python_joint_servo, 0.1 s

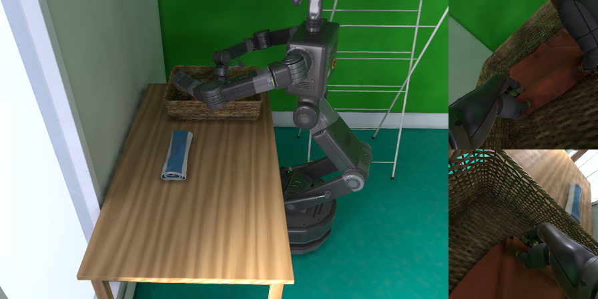R joints 71 15 -83 87 84 -73 -44, 414 33 47, 10 -22 -97, -36 90 -24, 2, tips 19 40 123, 25 58 126, 4 57 125, -13 54 123, -27 53 110. L joints 74 32 -85 68 108 -45 -48, 583 100 47, 4 -10 -99, -37 92 -11, 3, tips 18 -41 123, 21 -60 126, 4 -58 125, -13 -54 122, -28 -54 109. Torso joints 271. Base. Camera -276 1598 1080, 32 -72 -62, -92 -40 0
right.servo_j([1.240, 0.270, -1.442, 1.521, 1.463, -1.270, -0.767])
right.gripper.move(0.002)
right.move_thumb(0.019, 0.040, 0.123)
right.move_index(0.025, 0.058, 0.126)
right.move_middle(0.004, 0.057, 0.125)
right.move_ring(-0.013, 0.054, 0.123)
right.move_little(-0.027, 0.053, 0.110)
left.servo_j([1.289, 0.561, -1.486, 1.181, 1.889, -0.778, -0.839])
left.gripper.move(0.003)
left.move_thumb(0.018, -0.041, 0.123)
left.move_index(0.021, -0.060, 0.126)
left.move_middle(0.004, -0.058, 0.125)
left.move_ring(-0.013, -0.054, 0.122)
left.move_little(-0.028, -0.054, 0.109)
torso.move(0.271)
base.move(0.000, 0.000, 0.000)

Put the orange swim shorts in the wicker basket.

right.servo_j([1.243, 0.258, -1.452, 1.518, 1.447, -1.274, -0.743])
right.gripper.move(0.000)
right.move_thumb(0.019, 0.067, 0.109)
right.move_index(0.020, 0.039, 0.118)
right.move_middle(0.004, 0.049, 0.121)
right.move_ring(-0.012, 0.051, 0.122)
right.move_little(-0.028, 0.054, 0.110)
left.servo_j([1.302, 0.560, -1.504, 1.186, 1.868, -0.784, -0.814])
left.gripper.move(0.000)
left.move_thumb(0.020, -0.067, 0.110)
left.move_index(0.020, -0.040, 0.118)
left.move_middle(0.004, -0.050, 0.122)
left.move_ring(-0.013, -0.052, 0.121)
left.move_little(-0.028, -0.055, 0.109)
